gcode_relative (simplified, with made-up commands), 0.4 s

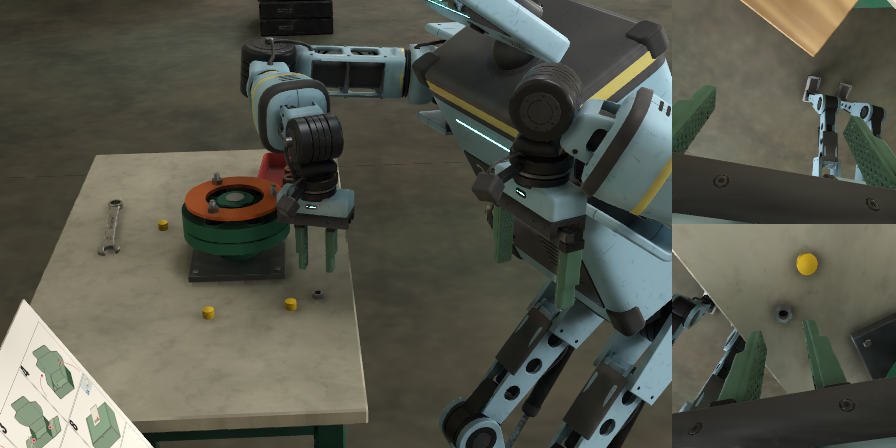R 432 -65 64, 1 -1 -100, 76 -64 1, 33. L 361 393 250, 0 0 -100, 0 -100 0, 110. Base. Camera 993 1224 817, -38 -82 -44, -90 43 -2

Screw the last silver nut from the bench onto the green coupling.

T1 G91 G1 X0.9 Y1.6 Z-35.8
